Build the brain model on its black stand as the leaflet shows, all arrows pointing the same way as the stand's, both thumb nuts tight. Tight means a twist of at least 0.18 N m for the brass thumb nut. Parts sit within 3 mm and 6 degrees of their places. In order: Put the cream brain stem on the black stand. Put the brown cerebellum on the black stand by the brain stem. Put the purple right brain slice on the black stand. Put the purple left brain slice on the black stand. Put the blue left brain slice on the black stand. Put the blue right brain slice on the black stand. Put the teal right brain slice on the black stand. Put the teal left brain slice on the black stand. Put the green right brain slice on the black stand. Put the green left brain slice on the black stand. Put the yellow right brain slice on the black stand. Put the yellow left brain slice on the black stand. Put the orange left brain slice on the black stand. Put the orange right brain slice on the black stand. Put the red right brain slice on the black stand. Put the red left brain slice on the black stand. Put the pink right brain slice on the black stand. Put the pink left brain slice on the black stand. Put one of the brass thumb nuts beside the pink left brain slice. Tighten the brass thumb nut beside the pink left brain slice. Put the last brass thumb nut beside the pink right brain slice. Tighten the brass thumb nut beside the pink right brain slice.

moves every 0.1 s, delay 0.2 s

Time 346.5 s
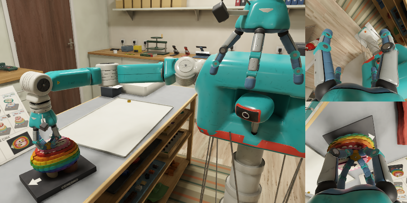C520 R413599411500600501408500540019t500481621i517500621m500513621r485500620e454553471 L546524351500600500411500546126t500573623i573500623m500427623r427500623e609501350

R498499499500560501500
R497499498500560501500
R497499498500560501500
R496499499500560501500e500502498
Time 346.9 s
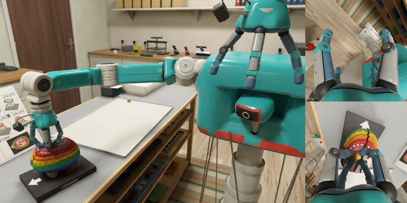C520 R413599411501600500474500596018t500482621i516500621m500513620r485500620e454553471 L546524351500600500411500546126t500573623i573500623m500427623r427500623e609501350

R496499499499560501500e500504499
R495499499500560501500
R495499499500560501500
R495499500500560501500
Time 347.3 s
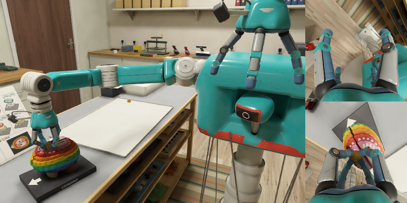C520 R414599411501600500558499581018t500482621i516500621m500514621r485500620e454555470 L546524351500600500411500546126t500573623i573500623m500427623r427500623e609501350

R495499501500561501500
R495499501500561501500
R495499501501561501500
R495499502501560501500e500503497
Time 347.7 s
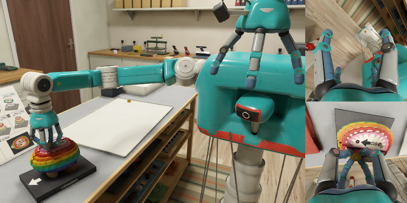C520 R414599410501600500600499506018t500482621i516500621m500514621r485500620e454556470 L546524351500600500411500546126t500573623i573500623m500427623r427500623e609501350

R495498502500560501500e500504498
R496498503500561501500e500503499
R496499503500561500500t500525483i464501471m501467471r532501474
R497499503500561500500t500511495i482501491m500483491r516501492
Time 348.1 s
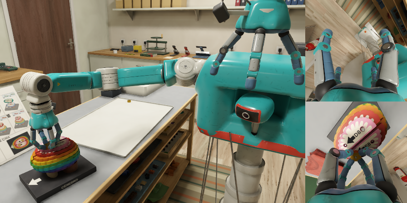C520 R413599410500600500567500426018t500482621i517500621m500514621r485500620e454558469 L546524350500600500411500546126t500573623i573500623m500427623r427500623e609501350

R497499503501560501500t500499500i500500501m500500501r500500501
R498499503501542500500t500498500i501500500m500501500r499500500
R499500503500518500500t500498499i502500499m500502499r498500499
R499500502500504500500m500501499r499500499
